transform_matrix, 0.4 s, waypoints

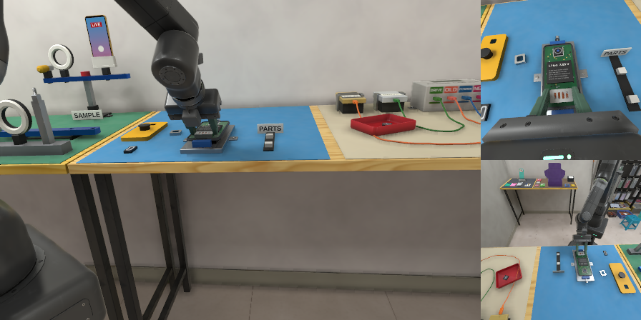R 542 29 908, 57 35 -74, 53 -85 0, 44. Camera 23 -518 1100, 72 61 -35, 63 -78 -6
matrix: 0.632 0.526 0.568 0.542 0.389 -0.850 0.354 0.029 0.670 -0.003 -0.743 0.908; gripper: 0.044

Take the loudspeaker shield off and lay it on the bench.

matrix: 0.623 0.534 0.571 0.539 0.394 -0.845 0.360 0.044 0.675 0.001 -0.737 0.936; gripper: 0.038
